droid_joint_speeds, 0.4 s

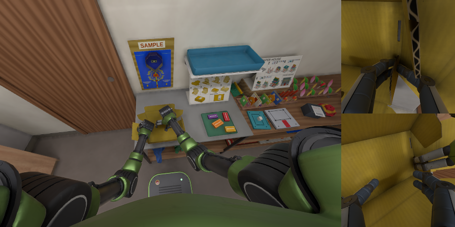R joints -25 16 74 -10 -96 -57, 528 28 860, 8 47 -88, 14 87 48, 74, tips 0 -51 145, 12 40 147, -12 40 146. L joints -16 3 82 -34 -79 -62, 530 147 810, 31 -17 -94, 2 98 -17, 0, tips 0 3 142, 12 -10 147, -12 -10 146. Torso joints 733. Base. Head -6 57. Camera 102 -6 1725, 54 -5 -84, -10 -99 0

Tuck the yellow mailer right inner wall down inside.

[0.01, -0.34, 0.64, 0.15, -0.31, 0.68, 0.49, 0.000, 0.000, 0.000, 0.000, 0.000, 0.000, 0.000, 0.000, 0.000, 0.00, 0.00, 0.00, 0.00, 0.00, 0.00, 1.00, 0.000, 0.000, 0.000, 0.000, 0.000, 0.000, 0.000, 0.000, 0.000, 0.000, 0.000, 0.000, 0.000, 0.00, 0.00]
